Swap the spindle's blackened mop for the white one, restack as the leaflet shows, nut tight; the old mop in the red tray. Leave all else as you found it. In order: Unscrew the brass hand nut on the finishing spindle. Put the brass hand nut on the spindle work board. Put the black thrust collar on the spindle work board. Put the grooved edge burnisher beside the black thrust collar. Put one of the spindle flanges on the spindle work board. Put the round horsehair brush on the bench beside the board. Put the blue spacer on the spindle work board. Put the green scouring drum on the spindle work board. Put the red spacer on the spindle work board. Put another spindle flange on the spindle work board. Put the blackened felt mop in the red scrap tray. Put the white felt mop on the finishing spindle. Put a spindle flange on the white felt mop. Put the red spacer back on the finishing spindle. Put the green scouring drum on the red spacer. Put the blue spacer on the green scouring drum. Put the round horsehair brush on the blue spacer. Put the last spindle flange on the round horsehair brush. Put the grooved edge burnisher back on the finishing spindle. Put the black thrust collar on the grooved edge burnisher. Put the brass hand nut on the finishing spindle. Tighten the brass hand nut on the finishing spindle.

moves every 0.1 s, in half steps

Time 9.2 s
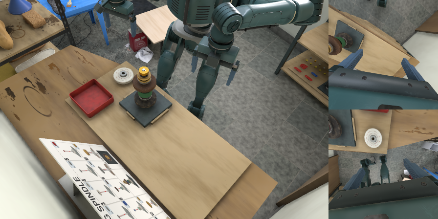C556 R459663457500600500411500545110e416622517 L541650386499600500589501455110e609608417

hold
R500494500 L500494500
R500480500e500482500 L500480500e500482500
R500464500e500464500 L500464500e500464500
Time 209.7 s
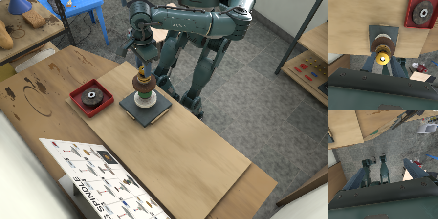C556 R449653495500600500425500566110e423612564 L485660400500600500442500581042e558621414

L500500498500474500500
L500500500500430500500
L500500500500398500500e500492502
L500500500500388500500
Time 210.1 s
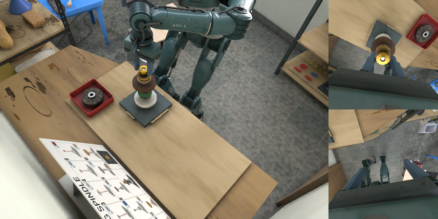C556 R449653495500600500425500566110e423612564 L485660400500600500408500540042e558620414

L500498500500388500500
L500500500500386500500e502492502
L500500500500384500500
L500500500500386500500e502486504
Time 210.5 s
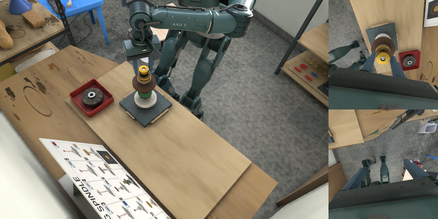C556 R449653495500600500425500566110e423612564 L485660400500600500409500458042e558619415

L500500500500388500500
L500500500500386500500
L500500500500386500500
L500500500500386500500e502492502
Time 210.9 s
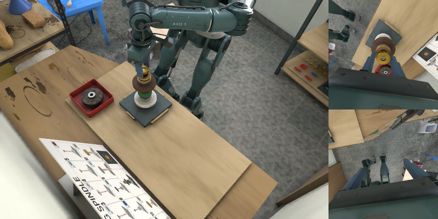C556 R449653495500600500425500566110e423612564 L485660400500600500470500405042e558617415

L500500500500386500500
L500498500500386500500e502488504
L500500500500386500500
L500500500500386500500
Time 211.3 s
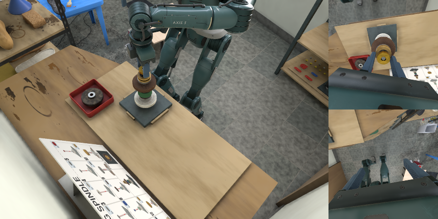C556 R449653495500600500425500566110e423612564 L485660400500600500550500414042e558615416

L500500500500386500500e504488504
L502500498500386500500
L500500500500386500500
L500500500500386500500e502488504
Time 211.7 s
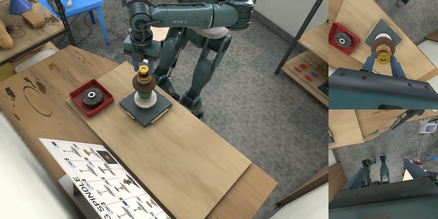C556 R449653495500600500425500566110e423612564 L485660400500600500595500470042e558613416

L500500500500386500500
L500500500500386500500
L500500500500386500500e501486506
L500500500498386500500
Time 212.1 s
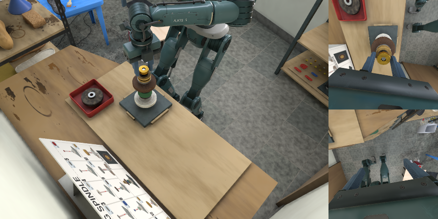C556 R449653495500600500425500566110e423612564 L486660400500600500581500559042e558611417

L500498500498386500500
L500500500500386500500e499486506
L500500500500412500500
L500500500500456500500
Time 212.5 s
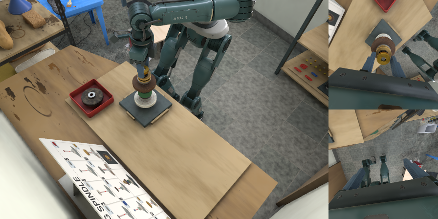C556 R449653495500600500425500566110e423612564 L485660400500600500523500597042e558608419

hold
L500500498500498500500
L500500500500500500487
hold
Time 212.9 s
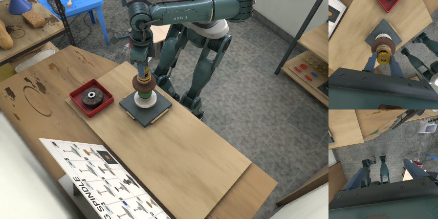C556 R449653495500600500425500566110e423612564 L485660400500600500521500598036e558608419

hold
hold
L500500498500524500500
L500500498500570500500
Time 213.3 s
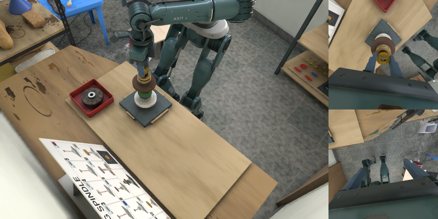C556 R449653495500600500425500566110e423612564 L485660400500600500534500594033e558608419

L500500498500602502500e503510494
L500500498500612500500
L500500498500614500500
L500500498500616500500e501512494
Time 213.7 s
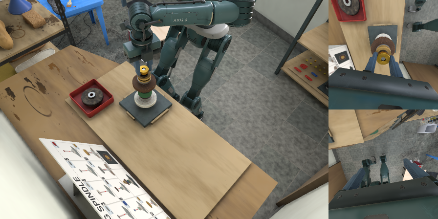C556 R449653495500600500425500566110e423612564 L486660400500600500587500549033e559611417

L500500498500616500500
L500500500500614500500
L500500500500612500500e500508498
L498500500500614500500
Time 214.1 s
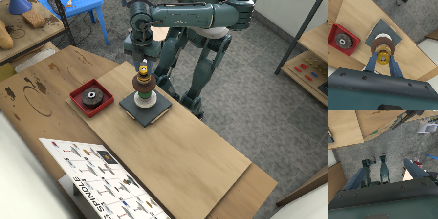C556 R449653495500600500425500566110e423612564 L486660400500600500591500458033e559613416

L498500500500614500500
L500500500500614500500e500508496
L500500500500614500500
L500500500500614500500
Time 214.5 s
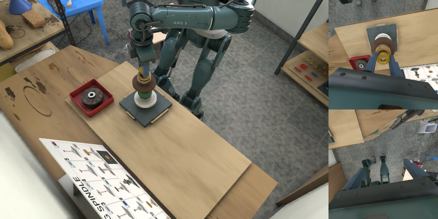C556 R449653495500600500425500566110e423612564 L486660400500600500529500404033e559615415

L498500500500614500500e498504500
L498500500500614500500
L498500500500614500500
L500500500500614500500
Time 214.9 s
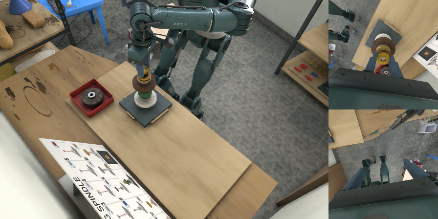C556 R449653495500600500425500566110e423612564 L486660400500600500458500409033e559617415

L500500500500616500500e498506498
L500500500500614500500
L498500500500614500500
L498500500500614498500e496502502
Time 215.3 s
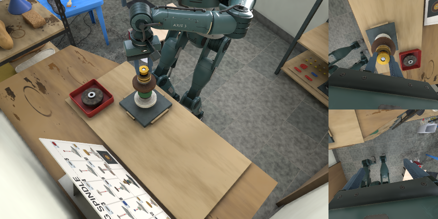C556 R449653495500600500425500566110e423612564 L486660400500600500402500481033e558619414

L498500500500614500500
L500500500500614500500
L500500500500614500500
L500500500500614500500e500500500
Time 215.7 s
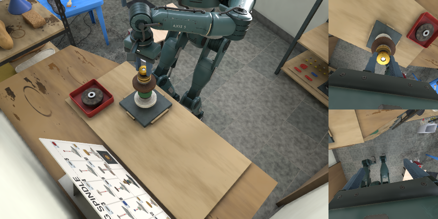C556 R449653495500600500425500566110e423612564 L486660400500600500420500560033e558621414

L498500500500590500500
L498500500500546500500
hold
hold
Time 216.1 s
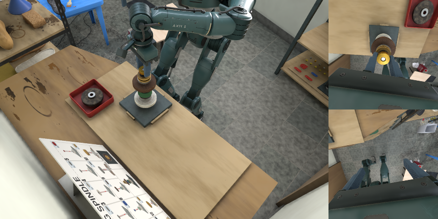C556 R449653495500600500425500566110e423612564 L486661400500600500442500581033e558620414

L500500500500498500510
L500500500500498500509
hold
L500500500500500500500
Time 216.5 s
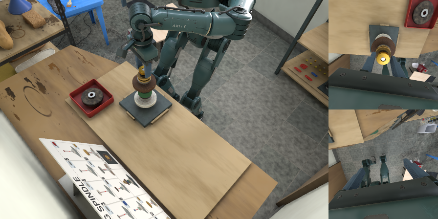C556 R449653495500600500425500566110e423612564 L486660400500600500442500581042e558620414

L500500500500492500500
L500500500500454500500
L500500500500412500500
L500500500500390500500e502496500
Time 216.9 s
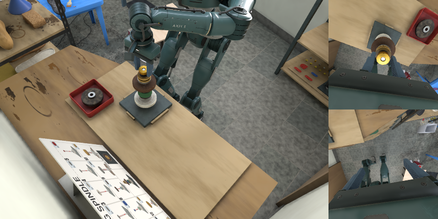C556 R449653495500600500425500566110e423612564 L486660400500600500413500550042e558621414

L500500500500386500500
L500500500500386500500e502490502
L500502500500386500500
L500500500500386500500
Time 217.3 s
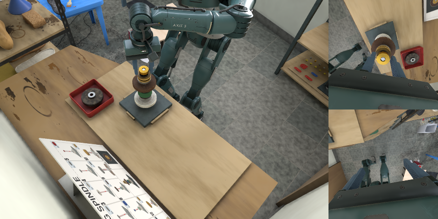C556 R449653495500600500425500566110e423612564 L485661400500600500405500469042e558619415

L500500500500386500500e500490502
L500500500500386500500
L500498500500386500500
L500500500500386500500e500488504
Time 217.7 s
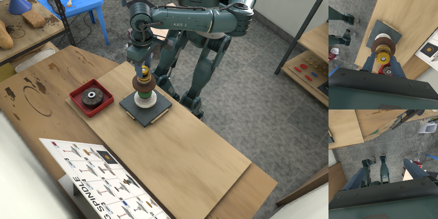C556 R449653495500600500425500566110e423612564 L486661400500600500460500408042e559618415

L500500500500386500500
L500498500500386500500
L500500500500386500500
L500500500500386500500e500488504
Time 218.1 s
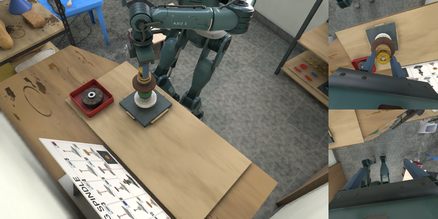C556 R449653495500600500425500566110e423612564 L485661400500600500541500409042e559616415

L500500500500386500500
L500498500500386500500
L500500500500384500500e500488504
L500500500500386500500
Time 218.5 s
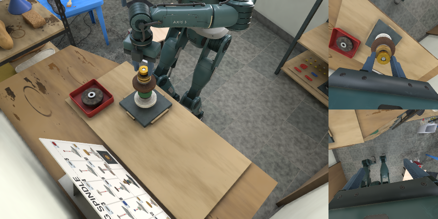C556 R449653495500600500425500566110e423612564 L485660400500600500595500470042e558614416

L500500500500386500500
L500502500500386500500e502490504
L500500500500386500500
L500498500500388502500
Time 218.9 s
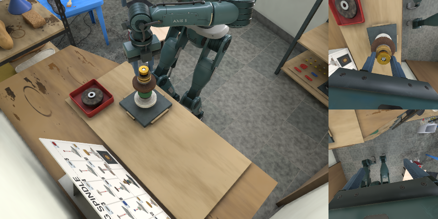C556 R449653495500600500425500566110e423612564 L485660400500600500586500551042e558611417

L500500500500386502500e502486504
L500500500500386500500
L500500500500394500500
L500500500500432500500
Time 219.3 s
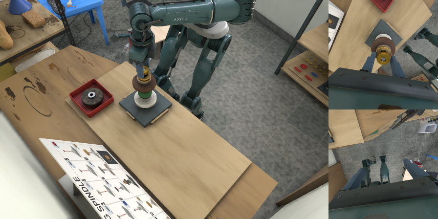C556 R449653495500600500425500566110e423612564 L485660400500600500526500597042e559609418

hold
hold
L500500500500500500487
hold
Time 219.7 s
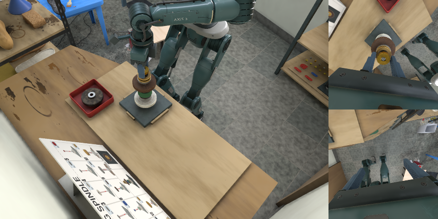C556 R449653495500600500425500566110e423612564 L485660400500600500521500598036e559609418

hold
hold
L500500500500508500500e498494504
L500500500500548500500e500498502
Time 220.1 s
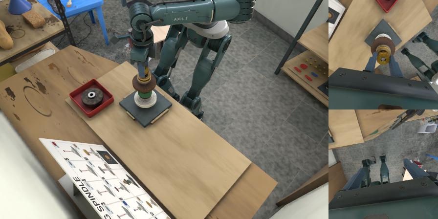C556 R449653495500600500425500566110e423612564 L486660400500600500523500597033e559608418

L500500500500590500500
L500500498500610500500
L500500498500612500500e501512494
L500500498500612500500
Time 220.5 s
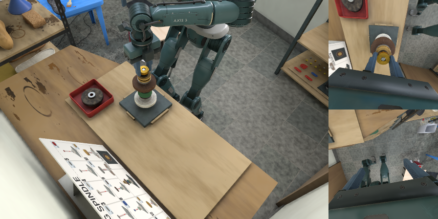C556 R449653495500600500425500566110e423612564 L486661400500600500582500557033e559611417

L500500498500614500500
L500500498500614500500e500510496
L500500498500614500500
L500500500500614500500
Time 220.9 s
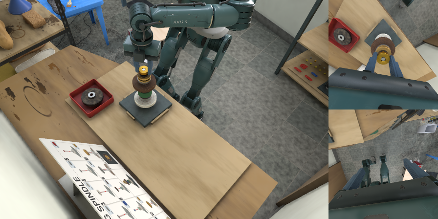C556 R449653495500600500425500566110e423612564 L486661400500600500595500467033e559613416

L500500500500614500500e498508498
L498500500500614500500
L498500500500614500500
L498500500500614500500e500506498
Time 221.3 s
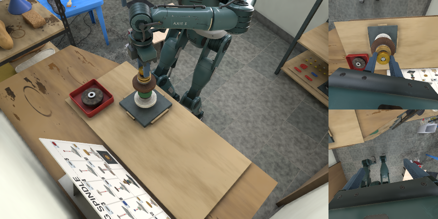C556 R449653495500600500425500566110e423612564 L486661400500600500539500408033e559616415

L500500500500614500500
L500500500500616500500
L500500500500616500500e498508498
L500500500500614500500
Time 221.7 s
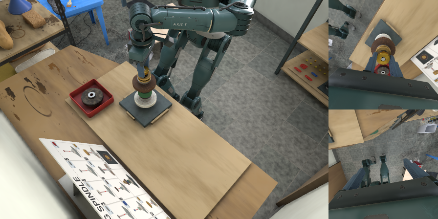C556 R449653495500600500425500566110e423612564 L486661400500600500458500409033e559617415

L498500500500614500500
L498500500500614500500e498504500
L500500500500614500500
L500500500500616500500
